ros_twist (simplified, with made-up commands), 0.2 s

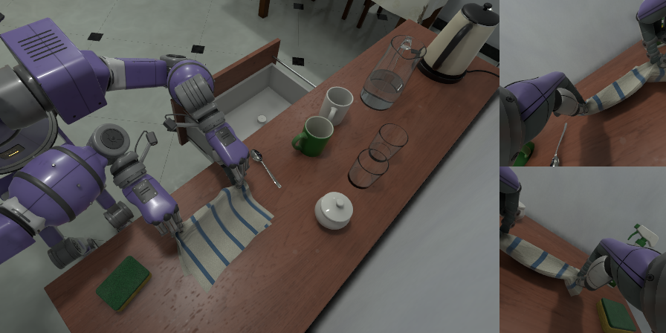R 499 179 918, 40 1 -92, 92 -4 40, 0, tips 15 36 125, 17 50 125, 6 45 63, -10 43 55. L 493 351 912, 34 -4 -94, -94 3 -34, 0, tips 16 -49 124, 16 -64 125, 6 -45 63, -10 -44 56. Camera 728 101 1545, -32 41 -85, 70 71 8

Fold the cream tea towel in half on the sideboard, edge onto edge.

right_twist: {linear: {x: 0.059, y: -0.008, z: 0.110}, angular: {x: -0.03, y: -0.18, z: -0.04}}
right_gripper: {position: 0.000}
right_thumb: {thumb_x: 0.000, thumb_y: 0.000, thumb_z: 0.000}
right_index: {index_x: 0.000, index_y: 0.000, index_z: 0.000}
right_middle: {middle_x: 0.000, middle_y: 0.000, middle_z: 0.000}
right_ring: {ring_x: 0.000, ring_y: 0.000, ring_z: 0.000}
left_twist: {linear: {x: 0.058, y: -0.003, z: 0.105}, angular: {x: 0.02, y: -0.27, z: 0.00}}
left_gripper: {position: 0.000}
left_thumb: {thumb_x: 0.000, thumb_y: 0.000, thumb_z: 0.000}
left_index: {index_x: 0.000, index_y: 0.000, index_z: 0.000}
left_middle: {middle_x: 0.000, middle_y: 0.000, middle_z: 0.000}
left_ring: {ring_x: 0.000, ring_y: 0.000, ring_z: 0.000}
